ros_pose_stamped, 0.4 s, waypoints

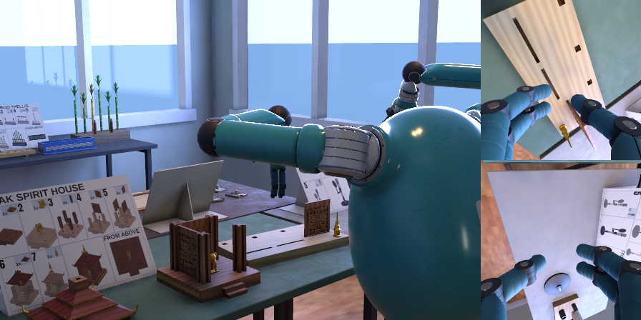R 393 -413 325, 34 -16 -93, 94 4 34, 35, tips 0 -26 146, 12 26 146, -12 25 146. L 492 25 206, 25 -17 -95, 81 -50 30, 22, tips 0 20 146, 12 -19 146, -12 -19 147. Camera -867 1232 638, 77 -61 -18, -62 -78 -1
right_pose: {position: {x: 0.3928, y: -0.4129, z: 0.3254}, orientation: {x: 0.688, y: 0.699, z: 0.065, w: 0.181}}
right_gripper: {position: 0.0346}
right_thumb: {thumb_x: 0.0000, thumb_y: -0.0262, thumb_z: 0.1456}
right_index: {index_x: 0.0115, index_y: 0.0256, index_z: 0.1464}
right_middle: {middle_x: -0.0115, middle_y: 0.0254, middle_z: 0.1464}
left_pose: {position: {x: 0.4921, y: 0.0251, z: 0.2064}, orientation: {x: 0.865, y: 0.479, z: 0.066, w: 0.137}}
left_gripper: {position: 0.0219}
left_thumb: {thumb_x: 0.0000, thumb_y: 0.0202, thumb_z: 0.1458}
left_index: {index_x: 0.0115, index_y: -0.0188, index_z: 0.1464}
left_middle: {middle_x: -0.0115, middle_y: -0.0187, middle_z: 0.1470}

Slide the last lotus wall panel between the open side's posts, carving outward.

right_pose: {position: {x: 0.3928, y: -0.4130, z: 0.3251}, orientation: {x: 0.688, y: 0.699, z: 0.066, w: 0.180}}
right_gripper: {position: 0.0347}
right_thumb: {thumb_x: 0.0000, thumb_y: -0.0271, thumb_z: 0.1455}
right_index: {index_x: 0.0115, index_y: 0.0266, index_z: 0.1463}
right_middle: {middle_x: -0.0115, middle_y: 0.0249, middle_z: 0.1463}
left_pose: {position: {x: 0.4996, y: -0.0929, z: 0.1963}, orientation: {x: 0.767, y: 0.625, z: -0.064, w: 0.127}}
left_gripper: {position: 0.0218}
left_thumb: {thumb_x: 0.0000, thumb_y: 0.0198, thumb_z: 0.1457}
left_index: {index_x: 0.0115, index_y: -0.0187, index_z: 0.1464}
left_middle: {middle_x: -0.0115, middle_y: -0.0188, middle_z: 0.1469}
